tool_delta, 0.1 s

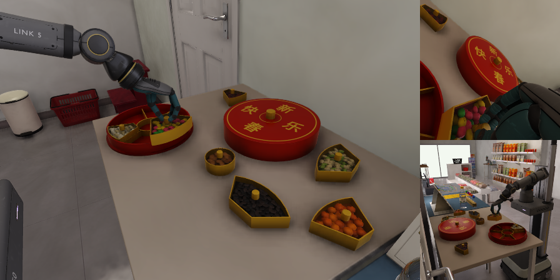R -127 297 574, 5 100 1, 99 -5 14, 7, tips 13 30 104, 17 49 105, 4 50 105. Base. Camera 1254, -3 54 84, 100 5 0

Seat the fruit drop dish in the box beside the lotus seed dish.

R527467500499498541493t501513495i499492497m500496498 B500500500
